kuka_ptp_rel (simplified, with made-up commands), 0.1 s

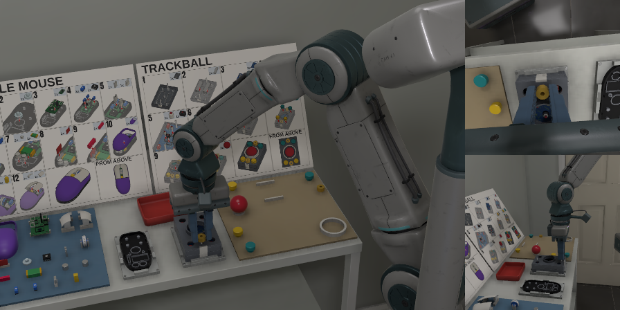R joints -12 26 7 109 -4 45 -139, 510 146 884, 0 0 -100, 34 94 0, 17. Torso joints 452. Camera -543 784 1857, 70 -47 -54, -57 -82 -2

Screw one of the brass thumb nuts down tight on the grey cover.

PTP_REL {A1 -1.64, A2 0.02, A3 -2.05, A4 0.09, A5 1.28, A6 -0.22, A7 8.83}
GRIP(0.0)
